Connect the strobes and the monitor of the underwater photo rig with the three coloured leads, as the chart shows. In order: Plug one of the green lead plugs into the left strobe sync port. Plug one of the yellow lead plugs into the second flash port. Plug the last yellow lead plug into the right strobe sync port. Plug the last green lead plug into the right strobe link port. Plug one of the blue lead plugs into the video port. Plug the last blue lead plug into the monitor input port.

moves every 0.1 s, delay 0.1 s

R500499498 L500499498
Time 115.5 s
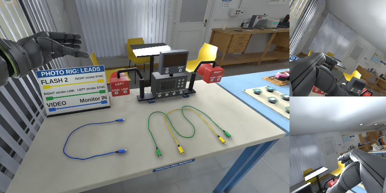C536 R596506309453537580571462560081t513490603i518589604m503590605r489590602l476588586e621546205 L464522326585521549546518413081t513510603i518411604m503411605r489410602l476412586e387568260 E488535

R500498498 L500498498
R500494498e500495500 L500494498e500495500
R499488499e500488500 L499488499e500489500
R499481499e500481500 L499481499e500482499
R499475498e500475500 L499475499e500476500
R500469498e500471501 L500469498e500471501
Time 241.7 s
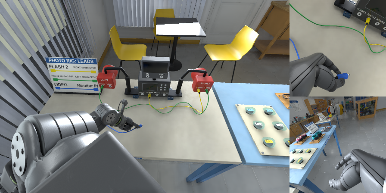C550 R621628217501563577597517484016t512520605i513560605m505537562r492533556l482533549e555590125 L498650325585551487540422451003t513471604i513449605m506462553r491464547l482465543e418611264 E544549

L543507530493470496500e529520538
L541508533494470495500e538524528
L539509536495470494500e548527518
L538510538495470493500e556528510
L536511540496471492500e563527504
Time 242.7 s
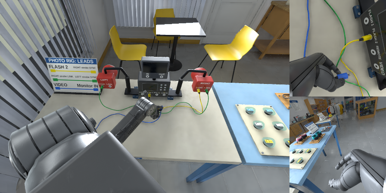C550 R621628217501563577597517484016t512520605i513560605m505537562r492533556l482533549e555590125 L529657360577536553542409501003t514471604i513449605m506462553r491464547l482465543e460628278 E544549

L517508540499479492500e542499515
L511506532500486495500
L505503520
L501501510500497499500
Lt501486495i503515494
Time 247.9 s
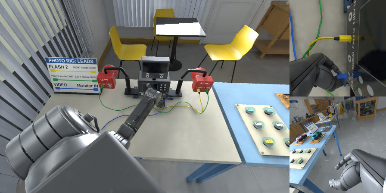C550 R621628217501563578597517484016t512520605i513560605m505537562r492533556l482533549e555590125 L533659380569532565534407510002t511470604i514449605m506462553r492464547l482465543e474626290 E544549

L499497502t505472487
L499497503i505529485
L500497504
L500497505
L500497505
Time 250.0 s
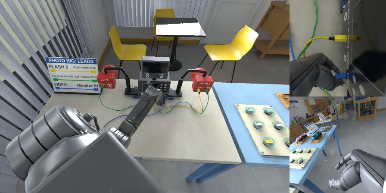C549 R621628217501563578597517484016t512520605i513560605m505537562r492533556l482533549e555590125 L534659382569533565534407511000t509468603i513447606m506462553r492464547l482465543e474625293 E544549

hold
L501499502
L500500498
L500501497
L500501496
hold
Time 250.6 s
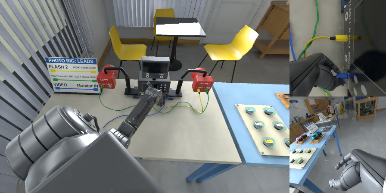C550 R621628217501563577597517484016t512520605i513560605m505537562r492533556l482533549e555590124 L534659381569532565534407510001t510468604i514448606m506462553r492464547l482465543e474625291 E544549

Lt505476489i505528487m500500499
L499499498500500500500t505474487i505530485
Lt505473486i505531484
Li506531484
hold
Lt505476488i505528486m500500501r500500501
Lt503489495i502515494l500500501
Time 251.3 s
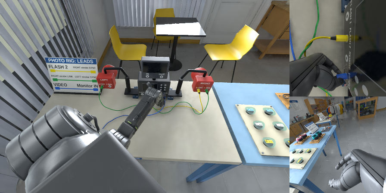C550 R621628217501563577597517484016t512520605i513560605m505537562r492533556l482533549e555590124 L534659381569532565534407510001t511469604i514448606m506462552r492464547l482465543e474625290 E544549

L500499498t502505500i500499499m499501506r500501504l500501504
Lt502511501i500492500m499501509r500502507l501502506
L500499498t502511501i499492500
Li499493500m500500504l500501504
Lt500503500i499498500r500500502
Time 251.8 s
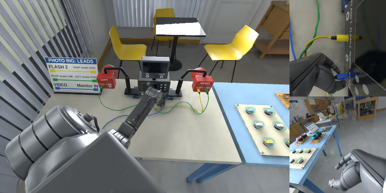C550 R621628217501563577597517484016t512520605i513560605m505537562r492533556l482533549e555590124 L534659381569532565534407510015t513480605i513441606m505464561r492466554l482467549e474625291 E544549

Lm500500501l500500502
L496498497t500499500i500501500
L490495491
L481490481500502500500
L471485470500506501500l500500499e466506479
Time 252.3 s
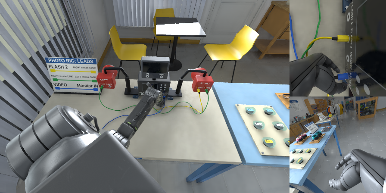C550 R621628217501563577597517484016t512520605i513560605m505537562r492533556l482533549e555590124 L533658380569532565534407510016t513481605i512440606m505464562r492466556l482467551e473625290 E544549

L464481464500512502500e454504479
L461480462499519503500e445499483
L461480463499524503500e441494488
L462481465500528503500e437488494
L463482466501530502500e428478500
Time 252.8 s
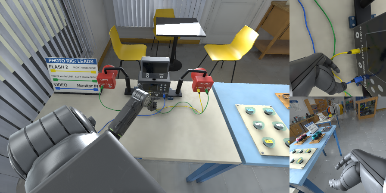C550 R621628217501563578597517484016t512520605i513560605m505537562r492533556l482533549e555590125 L520652366578535552538408504016t513480605i513440606m505464562r492466556l482467550e455627282 E544549

L463483468503531502500e421467507
L463484468504531501500e423459507
L463485469505531500500e433459501
L463486470506531499500
L462486472508530498500
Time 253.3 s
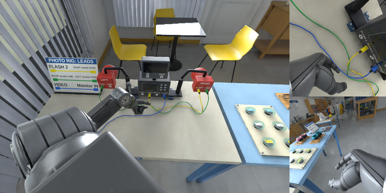C550 R621628217501563578597517484016t512520605i513560605m505537562r492533556l482533549e555590124 L505645351592536517539409484016t513480605i513440606m505464562r492466556l482467550e426615283 E544549

L462487473511529498500
L461488475513528498500
L460489476515527498500e476479469
L458490477517526498500
L457492478520524498500
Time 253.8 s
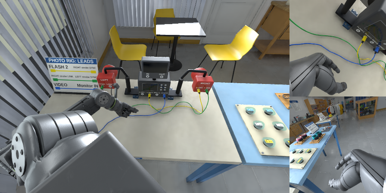C550 R621628217501563578597517484016t512520605i513560605m505537562r492533556l482533549e555590125 L489640339592535484525414456016t513480605i513440606m505464562r492466556l482467550e410602274 E544549

L456493480522522498500
L456495482524520499500e495492457
L455496484526517500500e505501454
L454498486528514502500e513508452
L454500488529512503500e515507455
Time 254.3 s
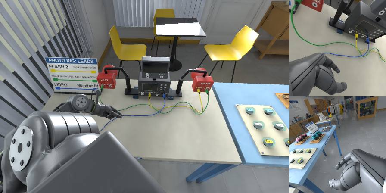C550 R621628217501563578597517484016t512520605i513560605m505537562r492533556l482533549e555590125 L471637331585541468505432427016t513480605i513440606m505464562r492466556l482467550e406597257 E544549

L453501490529510505500e518508459
L452503492529507506500e520508463
L451504494527505507500e522511468
L451505495525503508500e521510475
L456505497520501507500
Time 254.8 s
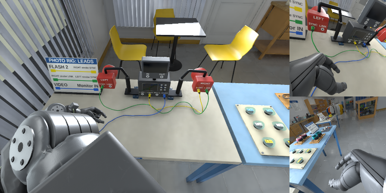C550 R621628217501563578597517484016t512520605i513560605m505537562r492533556l482533549e555590125 L450638327578558478497468405016t513480605i513440606m505464562r492466556l482467550e413601240 E544549

L464505498513500504500
L475505499506500502500
L487503500
hold
L499500501
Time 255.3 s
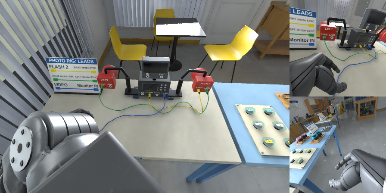C550 R621628217501563578597517484016t512520605i513560605m505537562r492533556l482533549e555590125 L436640327575566489498486401016t513480605i513440606m505464562r492466556l482467550e417603236 E544549

hold
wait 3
L502501501
hold
hold
L501500501
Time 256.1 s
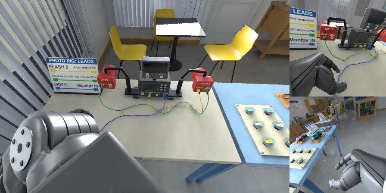C550 R621628217501563578597517484016t512520605i513560605m505537562r492533556l482533549e555590125 L436640327574566489498486401016t513480605i513440606m505464562r492466556l482467550e417603236 E544549

hold
hold
L509498503
L519495506500499500500
L537491512500497500500
L553488516500494500500
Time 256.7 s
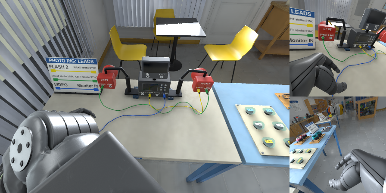C550 R621628217501563578597517484016t512520605i513560605m505537562r492533556l482533549e556590125 L442639328574566489499485401016t513480605i513440606m505464562r492466556l482467550e418604237 E544549

L565486519499492499500
L571484520499491498500
L573483521499490498500e511519518
L573482521499490498500e505516527
L571483521499490498500e508519533
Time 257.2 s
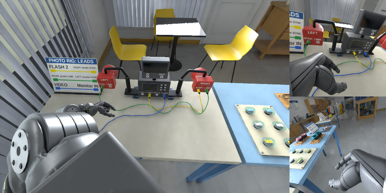C550 R621628217501563578597517484016t512520605i513560605m505537562r492533556l482533549e555590125 L470633337576565498511484402016t513480605i513440606m505464562r492466556l482467550e421610242 E544549

L566484519500492498500e510519537
L553487516e513518533
L538490511500497500500e513514526
L521494506
L509497503500499500500
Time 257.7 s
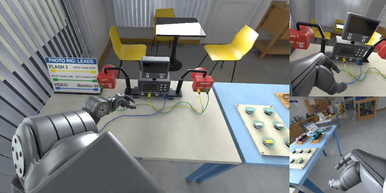C550 R621628217501563577597517484016t512520605i513560605m505537562r492533556l482533549e555590125 L490628342577564503518483403016t513480605i513440606m505464562r492466556l482467550e425616253 E544549

hold
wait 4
L499501500
hold
hold
hold
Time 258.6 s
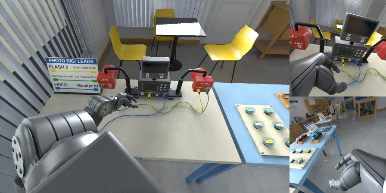C550 R621628217501563578597517484016t512520605i513560605m505537562r492533556l482533549e555590125 L491628343577564504519483403016t513480605i513440606m505464562r492466556l482467550e426617255 E544549

hold
B498507507
B494518520
L497500501 B489530535
B485541547
B482550558
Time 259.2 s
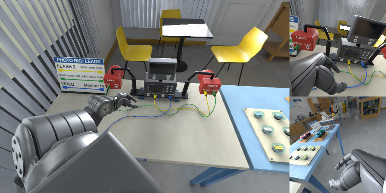C549 R620628218501563578597518484016t512520605i513560605m505537562r492533556l482533549e552590128 L490628343577564504519483403016t513480605i513440606m505464562r492466556l482467550e421617256 E544549

B479557565
B478560569
B477561570
B478558568
B480553562
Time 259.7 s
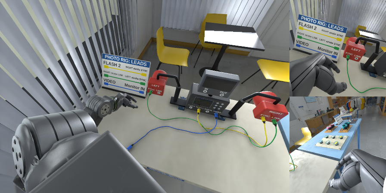C550 R621628217501563577597517484016t512520605i513560605m505537562r492533556l482533549e554590127 L491628342577564504519483403016t513480605i513440606m505464562r492466556l482467550e422617254 E544549

B483545553
B487536541
B492525528
L504499498 B496512513
hold
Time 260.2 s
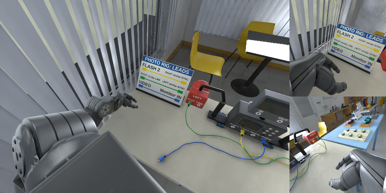C550 R622627216502563577597517484016t512520605i513560605m505537562r492533556l482533549e557590124 L492628342577563503518483403016t513480605i513440606m505464562r492466556l482467550e428617254 E544549

hold
hold
hold
hold
hold
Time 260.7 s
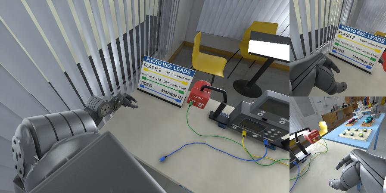C549 R621628217501563578597517484016t512520605i513560605m505537562r492533556l482533549e555590125 L491628343577564504519483403016t513480605i513440606m505464562r492466556l482467550e426617255 E544549

hold
hold
R495502506500498500500
R487504513500495499500
R476507525501489499500
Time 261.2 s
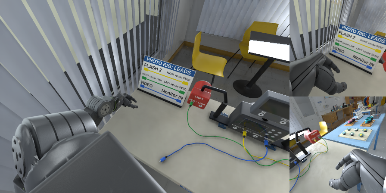C550 R620628218500563577597517485016t512520605i513560605m505537562r492533556l482533549e555591125 L491628343577564504519483403016t513480605i513440606m505464562r492466556l482467550e426617255 E544549

R468510534501484498500
R464511541501479498500e522503507
R462511543501476498500
R462510544501473498500
R462509543501472498500
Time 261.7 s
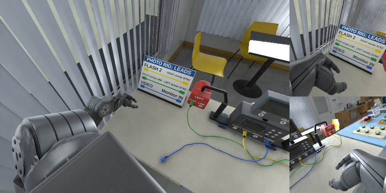C550 R607632232483563576598514510016t512520605i513560605m505537562r492533556l482533549e563593129 L491628343577564504519483403016t513480605i513440606m505464562r492466556l482467550e427617255 E544549

R463508543502471497500
R464507542502470497500
R465507542502469497500
R466506541501469498500
R467506540501469497500
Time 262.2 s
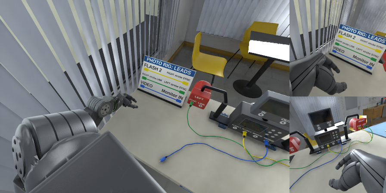C550 R592636249458562566588510546016t512520605i513560605m505537562r492533556l482533549e578593136 L491628343577564504519483403016t513480605i513440606m505464562r492466556l482467550e426617255 E544549

R468506539501469497500
R468506538501469497500
R467506538501468497500
R467506539501468497500
R467506539502468496500
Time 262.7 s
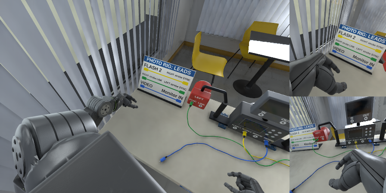C550 R577639265436563544561506579016t512520605i513560605m505537562r492533556l482533549e597594154 L491628343577564504519483403016t513480605i513440606m505464562r492466556l482467550e426617254 E544549

R467507539502468496500
R467507539502468496500
R466508538501468496500
R465508537501468497500
R465510536502467497500
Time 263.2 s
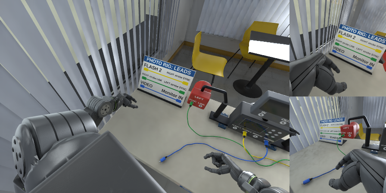C550 R562643281426567510515502599016t512520605i513560605m505537562r492533556l482533549e603601185 L491628343577564504519483403016t513480605i513440606m505464562r492466556l482467550e426617254 E544549

R465511535502468497500
R464514533502468496500
R464517531502468496500
R465522527502470496500
R468526521502472496500
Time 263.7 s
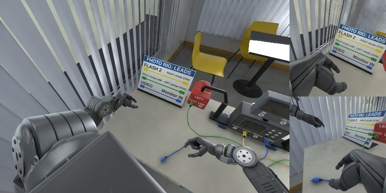C550 R548649294432570477469500595016t512520605i513560605m505537562r492533556l482533549e594606214 L491628342577564504519483403016t513480605i513440606m505464562r492466556l482467550e426617254 E544549

R474526512501480497500
R482522505501487498500
R490514500
R496507498
hold
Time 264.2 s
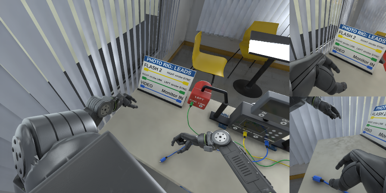C550 R540658298441571463447500585016t512520605i513560605m505537562r492533556l482533549e585607225 L491628342577564504519483403016t513480605i513440606m505464562r492466556l482467550e426617254 E544549

hold
hold
R491502493i500499500
R482506486
R472514479501501500500e499511484
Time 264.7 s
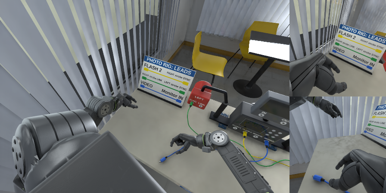C550 R537660297441572463447500585016t512520605i513559605m505537562r492533556l482533549e585608224 L491628342577564504519483403016t513480605i513440606m505464562r492466556l482467550e426617254 E544549

R469521477501502499500
R473524480
R482523486
R491518493
R495513496
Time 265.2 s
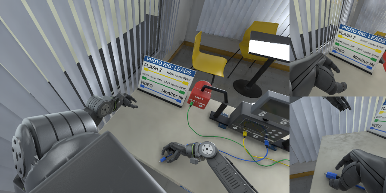C550 R528668291441572464448500586016t512520605i513559605m505537562r492533556l482533549e583612220 L491628342577564504519483403016t513480605i513440606m505464562r492466556l482467550e426617254 E544549

hold
hold
hold
R500500499500499500500t500504500i500497500
R500499499500498500500t499506500i500495500
Ri500495500
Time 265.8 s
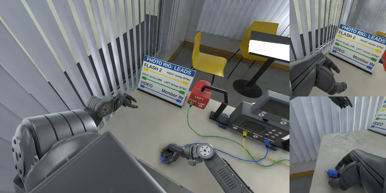C550 R527670290441572464448500585012t513523605i513557606m505537562r492533556l482533549e581613220 L491628342577564504519483403016t513480605i513440606m505464562r492466556l482467550e426617254 E544549

Rt499506500i500494500
Rt499506500i500495500
R500499499t499506500i500494500
Rt499502499i500497499
Rt501510496i502490496m500500499r500500498
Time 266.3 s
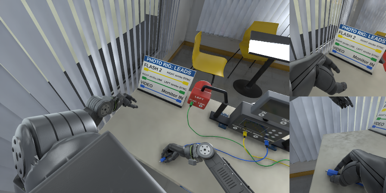C550 R527670290442572463447500585004t513528605i513552606m505537562r492533556l482533549e581613220 L491628342577564504519483403016t513480605i513440606m505464562r492466556l482467550e426617254 E544549

Rt501517493i503484493m500500497l500500498
Rt501513495i502489496r500500497
Rt501510497i501492498m500500497
Rm500500497r500500498l501500498
Ri501491497r500500498
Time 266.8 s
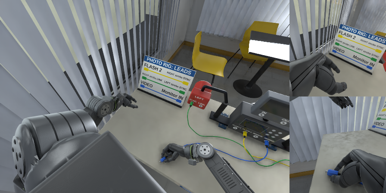C550 R527670290442572463447500585003t513529604i513552605m505537558r492533553l482533547e581613220 L491628342577564504519483403016t513480605i513440606m505464562r492466556l482467550e426617254 E544549

Rm500500497r500500498l501500498
hold
Rm500500498r500500498l500500498
Rm500500498r500500498
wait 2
R500499498
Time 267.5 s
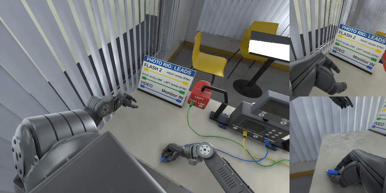C550 R527670290442572463447500585003t513529604i513551605m505537554r492533549l482533544e581613220 L491628342577564504519483403016t513480605i513440606m505464562r492466556l482467550e426617254 E544549

Rm500501499r500501499l500501499
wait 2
R503491498500500501500
R506482497499502501500t501509497r500501499l500501499
R515472497494508504500
R524466497489516507500i501492498
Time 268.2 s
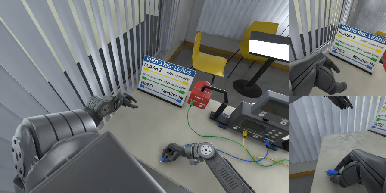C550 R528666290441572463448501585004t513529604i513551605m505538553r492534548l482535543e585612218 L491628342577564504519483403016t513480605i513440606m505464562r492466556l482467550e426617254 E544549

R533466497485522510500t502509497i502491497r499501500
R537468497483525511500t502511497i502489497
R540472498482527511500t502512496i502487495e525488474
R541474499482528510500t502514495i502485494r500501499
R542476499482528509500t502516494i503484494
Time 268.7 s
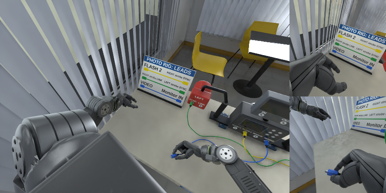C550 R540654290424557471473514595003t513529604i513551605m505538553r491535547l482535542e593609210 L491628342577564504519483403016t513480605i513440606m505464562r492466556l482467550e426617254 E544549

R542478499482529508500t501515495i502486495
R542479499483529508500t501509497i501492497
R542480500483530507500t501508498i500492498
R542480500483530506500i501491497
R541481500484530505500i501492498
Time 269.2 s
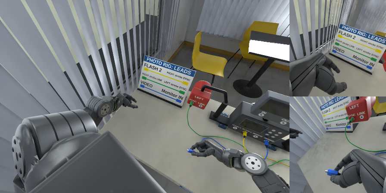C550 R557644290410543493511537592004t513529604i513551605m505538553r491536547l482535542e602602199 L491628342577564504519483403016t513480605i513440606m505464562r492466556l482467550e426617254 E544549

R541482500484531505500t502510497i502490497
R541482501485531505500t502512496i502488496e517475484
R541482501485532505500t501513495i502486495
R540482502486532504500t501515494i502485494
R540483503486532503500t501516494i503483493
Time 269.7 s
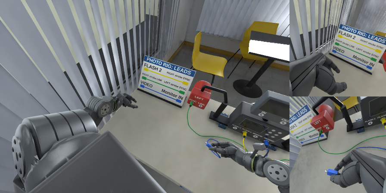C550 R574637292411538525544558569003t514529604i513551605m505538553r491536547l482535542e609593191 L491628342577564504519483403016t513480605i513440606m505464562r492466556l482467550e426617254 E544549

R540483503487533503500t502517494i503482493
R539484504487533503500i503483493
R540484505488534503500
R539484506489534503500
R539484507489534503500
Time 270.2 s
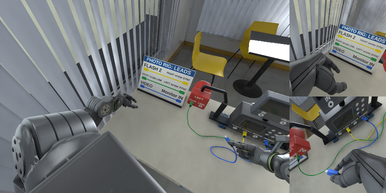C550 R594630295431543558565571525003t514529604i513551605m505538553r491536547l482535542e613586188 L491628342577564504519483403016t513480605i513440606m505464562r492466556l482467550e426617254 E544549

R538485509490534503500
R537486511491534504500e503494519
R537486513492534504500
R537487515493534504500
R536488519493533504500
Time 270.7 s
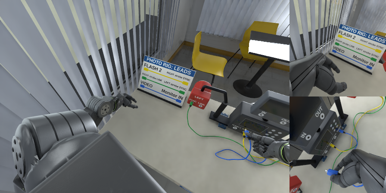C550 R611624300462549578563575483003t514529604i513551605m505538553r491536547l482535542e614584195 L491628342577564504519483403016t513480605i513440606m505464562r492466556l482467550e426617254 E544549

R533490522494531504500
R527493523496523503500
R519495520498515502500
R510498513
hold
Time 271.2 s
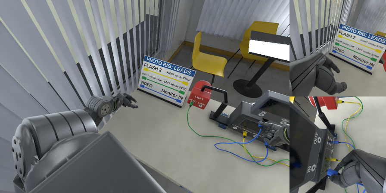C550 R624621308488553584550576459003t514529604i513551605m505538553r491536547l482535542e612583208 L491628342577564504519483403016t513480605i513440606m505464562r492466556l482467550e426617254 E544549

R501499501t500512496i502488496
Rt499507498i501492498
Rl500500501
Rt500508498r500500501
Rt501508498
